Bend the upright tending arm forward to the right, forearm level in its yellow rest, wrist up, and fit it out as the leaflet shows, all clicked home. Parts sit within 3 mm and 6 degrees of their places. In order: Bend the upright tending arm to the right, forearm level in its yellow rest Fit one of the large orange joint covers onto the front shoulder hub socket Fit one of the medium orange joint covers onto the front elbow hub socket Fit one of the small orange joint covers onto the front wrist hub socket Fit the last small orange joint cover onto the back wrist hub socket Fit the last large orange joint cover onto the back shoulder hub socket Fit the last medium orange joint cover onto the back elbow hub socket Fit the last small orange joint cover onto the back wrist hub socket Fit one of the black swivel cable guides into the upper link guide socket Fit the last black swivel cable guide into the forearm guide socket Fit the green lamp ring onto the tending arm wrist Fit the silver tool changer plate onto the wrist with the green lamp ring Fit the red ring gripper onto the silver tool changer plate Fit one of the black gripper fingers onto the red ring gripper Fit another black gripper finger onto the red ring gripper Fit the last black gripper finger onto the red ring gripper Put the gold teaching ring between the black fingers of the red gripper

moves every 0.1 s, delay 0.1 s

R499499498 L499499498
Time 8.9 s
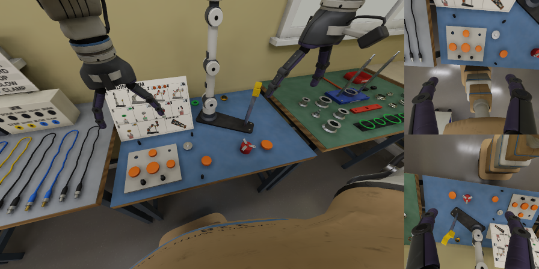C552 R559549328500600500406500466126t500426646i500574647e595479284 L455564315500600500594500534126t500575646i500426647e433495264 E480550

B500497497
B499491488
B498482475
R503499499 B497473463
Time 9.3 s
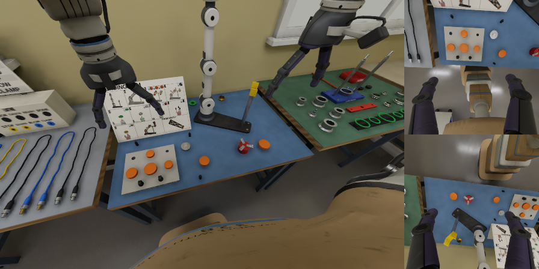C552 R560549328500600500406500466126t500426646i500574647e596480284 L455564315501600500594500534126t500575646i500426647e435495264 E480550

B496465452
B495458443
B494452435
B493448429
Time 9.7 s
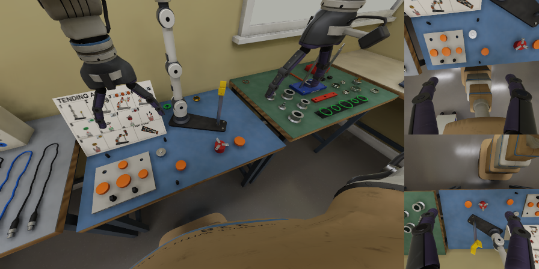C552 R560549328500600500406500466126t500426646i500574647e595480283 L455563314500600500594500534126t500575646i500426647e434495263 E480550

B492443423
B492443423
B492443422
B492445426
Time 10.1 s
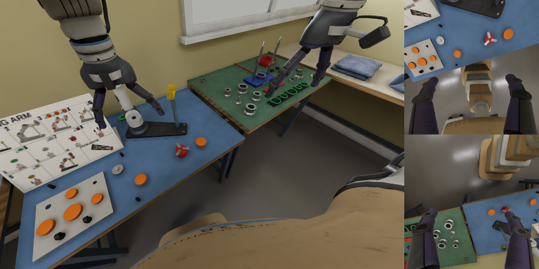C552 R559549327500600500406500466126t500426646i500574647e595480283 L455563314500600500594500534126t500575646i500426647e433495263 E480550

B493448430
B494454437
B495460445
B496465454
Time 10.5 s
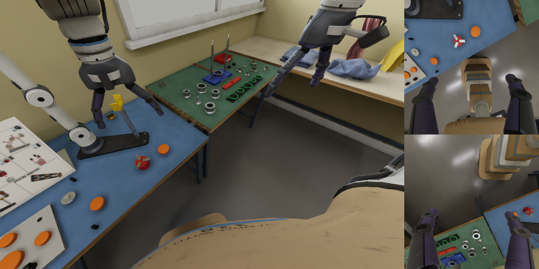C552 R559549327500600500406500466126t500426646i500574647e594479283 L454563314500600500594500534126t500575646i500426647e432495263 E480550

B497474465
B498483477
B499492490
hold
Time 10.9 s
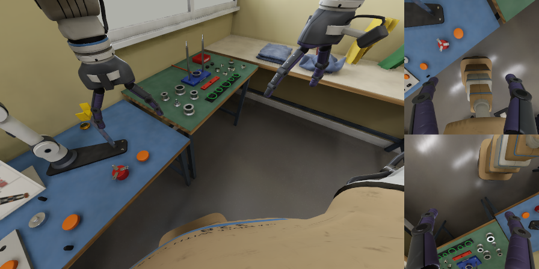C552 R558549327500600500406500466126t500426646i500574647e593479284 L454563314500600500594500534126t500575646i500426647e431495263 E480550

hold
hold
hold
hold
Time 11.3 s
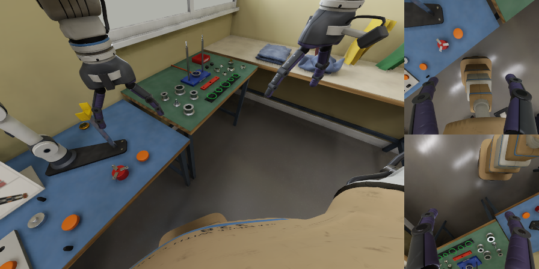C552 R559549328500600500406500466126t500426646i500574647e595480284 L455564315500600500594500534126t500575646i500426647e434495264 E480550

hold
hold
E501500
E515499
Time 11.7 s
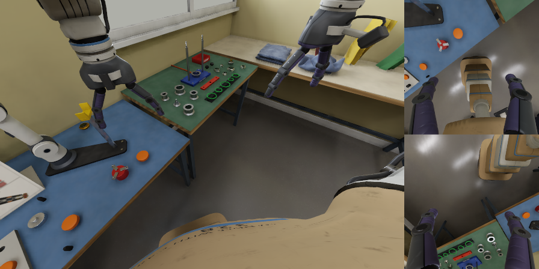C552 R559549328500600500406500466126t500426646i500574647e595479284 L455563315500600500594500534126t500575646i500426647e434495264 E480550

E543497
E577495
E607493
E624493
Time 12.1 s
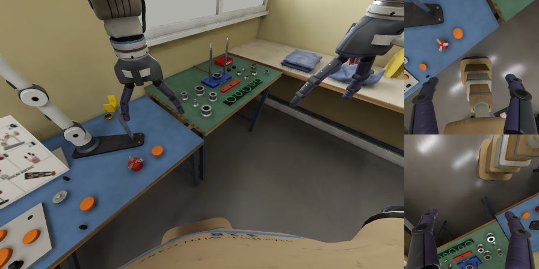C551 R583549309500600500400500492126t500426646i500574647e606480257 L479564324500600500600500508126t500575646i500426647e445495280 E495549

E626492
E612493
E582495
E547497
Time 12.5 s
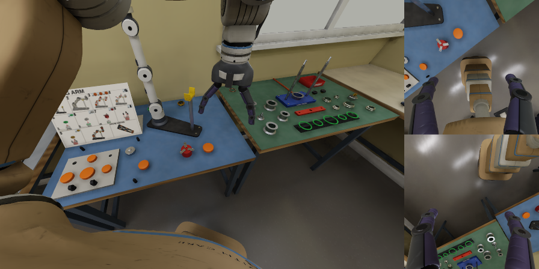C549 R611550260500600500408500540126t500426646i500574647e606481204 L526565323500600500592500460126t500575646i500426647e476496300 E524547

hold
hold
hold
hold
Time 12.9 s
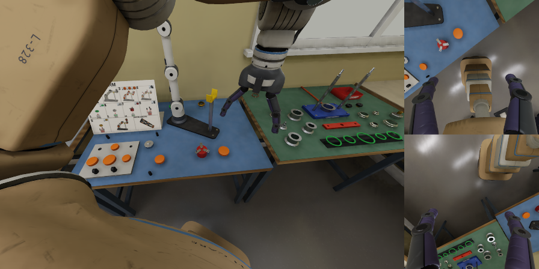C548 R613550252500600500412500547126t500426646i500574647e604481196 L533565321500600500588500453126t500575646i500426647e481496302 E528547

hold
L498499499
R499499499
R503498498501500499500
R510498496503499498500
R518498493504497497500
R527499490506496496500
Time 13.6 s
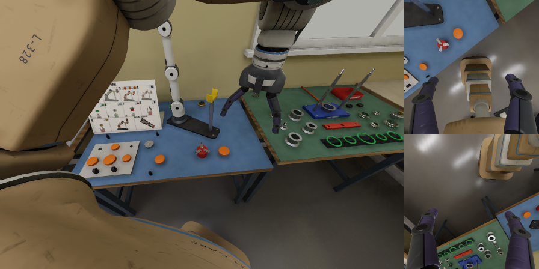C548 R617550251501600503411500545126t500426646i500574647e606482193 L533565320500600500588500453126t500575646i500426647e481496302 E528547

R536500486507495494500e506507478
R543502481508493492500e506510473
R546505476508492491500e509514470
R550511471507490490500e511520467
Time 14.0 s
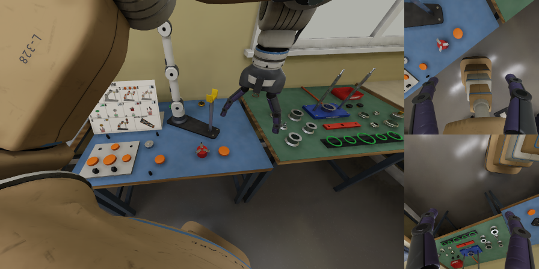C548 R634551245509599514407503537126t500426646i500574647e609486181 L533564320500600500588500453126t500575646i500426647e481496302 E528547

R551518468505489488500e512525467
R551527465504487487500e514531466
R547536465502485487500
R540545469499483487500
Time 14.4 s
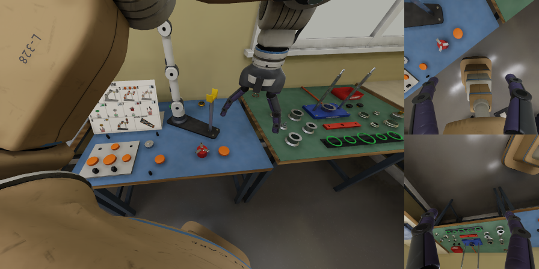C548 R656561231520595525403515521126t500426646i500574647e615500166 L533565321500600500588500453126t500575646i500426647e481496302 E528547

R533553475496480487500e516544480
R525560483493477487500e518548487
R518564493491474487500e518550494
R510565503489471487500e518549502
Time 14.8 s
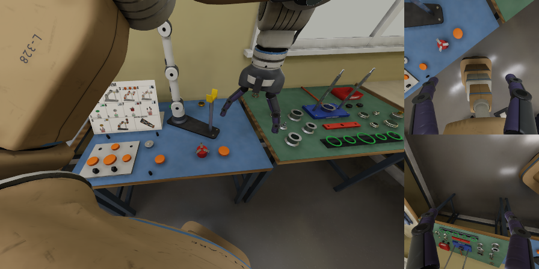C548 R670586222527592527406531488126t500426646i500574647e622520159 L533565321500600500588500453126t500575646i500426647e481496303 E528547

R503562513487468486500e518547510
R497557522485465485500e518544517
R493550529484464484500e518539525
R492542534484463483500e515534529
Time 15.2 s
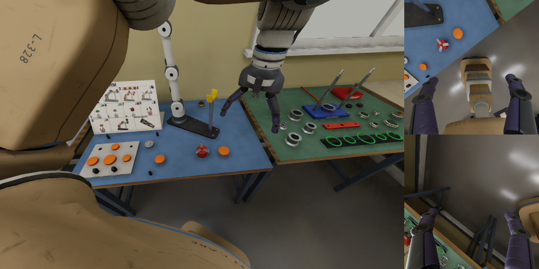C548 R672612229533591524431540439126t500426646i500574647e629538166 L533565321500600500588500453126t500575646i500426647e481496302 E528547

R492532535484464483500e513529532
R492523535483465482500e511523534
R493514535483466481500e510513535
R494507533484469481500e508508533
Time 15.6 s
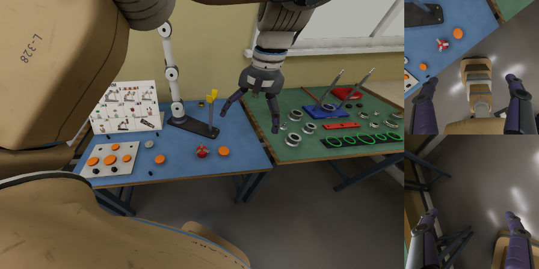C548 R669626244543588522483531407126t500426646i500574647e633548179 L533565321500600500588500453126t500575646i500426647e481496302 E528547

R497501528486473482500e505504529
R497498525487477484500e504502527
R498495520489481486500e503499522
R499494515491486488500
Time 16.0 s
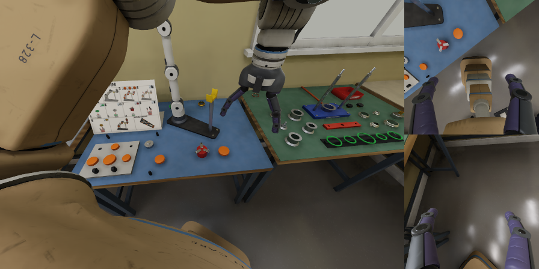C548 R669626255555580523525510404126t500426646i500574647e635548190 L533565321500600500588500453126t500575646i500426647e481496302 E528547

R500494510493490491500
R499496506496494495500
hold
hold
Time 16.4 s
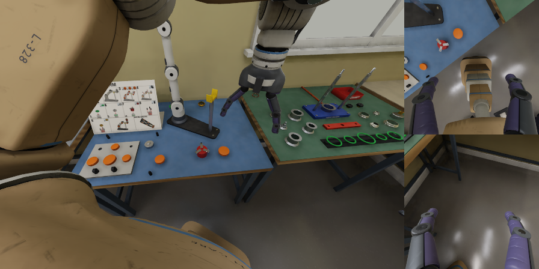C548 R670625259561576524538498408126t500426646i500574647e635548193 L533565321500600500588500453126t500575646i500426647e481496302 E528547

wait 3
R498497499
R497496498
hold
hold
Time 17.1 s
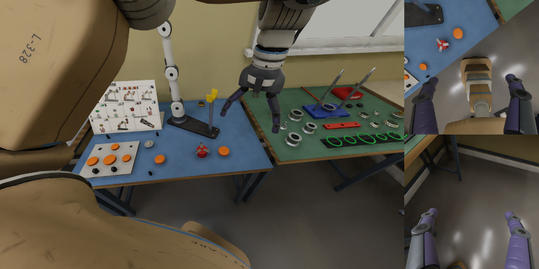C548 R669625259561576524538498408126t500426646i500574647e635548193 L533565321500600500588500453126t500575646i500426647e481496302 E528547

R499498500 L497498500t500499500i500501500
L494491505502500499500t500488500i500512500
L490484512505500498500e489487496
L482480522510499496500t500489500i500511500e474479499
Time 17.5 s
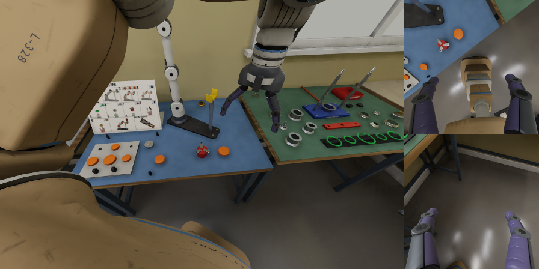C548 R669625259561576524538498407126t500426646i500574647e635548193 L532562322501600502588500453119t500568647i500432647e478493301 E528547

L474479531514499494500t500493499i500510499e462476502
L470480536516498493500t500494500i500511500e459479503
L469480538517498493500t500495500i500511500
L469480538517498494500t500494500i500512500
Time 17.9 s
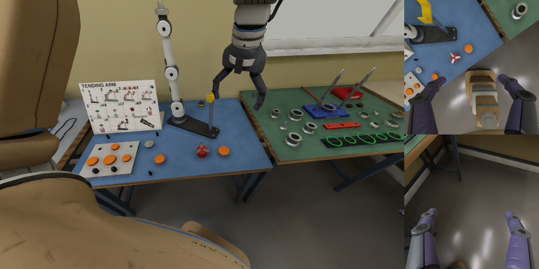C548 R669624259561576524538498407126t500426646i500574647e636548193 L522554337509597522589502455095t500558646i500446647e460484303 E528547

L469480538517497494500t500493500i500512500
L469481537518496494500t500492500i500505500
L468481537518496494500t500492500i500505500
L468480537518496494500t500492500
